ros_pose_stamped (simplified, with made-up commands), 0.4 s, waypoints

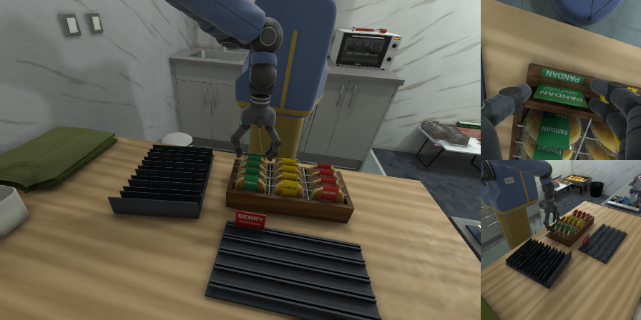R 525 22 80, 1 0 -100, -34 94 0, 83, tips 0 -53 176, 15 51 178, -15 53 178. Base. Camera 1167 160 503, -79 -23 -57, -31 95 5
pose: {position: {x: 0.5245, y: 0.0220, z: 0.0803}, orientation: {x: -0.174, y: 0.985, z: 0.001, w: 0.004}}
gripper: {position: 0.0826}
thumb: {thumb_x: 0.0000, thumb_y: -0.0534, thumb_z: 0.1764}
index: {index_x: 0.0152, index_y: 0.0508, index_z: 0.1783}
middle: {middle_x: -0.0152, middle_y: 0.0526, middle_z: 0.1779}
base: {forward: 0.0000, left: 0.0000, turn_left: 0.000}

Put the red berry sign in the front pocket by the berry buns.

pose: {position: {x: 0.5433, y: 0.0264, z: 0.1194}, orientation: {x: -0.172, y: 0.985, z: 0.001, w: 0.004}}
gripper: {position: 0.0830}
thumb: {thumb_x: 0.0000, thumb_y: -0.0543, thumb_z: 0.1763}
index: {index_x: 0.0152, index_y: 0.0514, index_z: 0.1783}
middle: {middle_x: -0.0152, middle_y: 0.0521, middle_z: 0.1778}
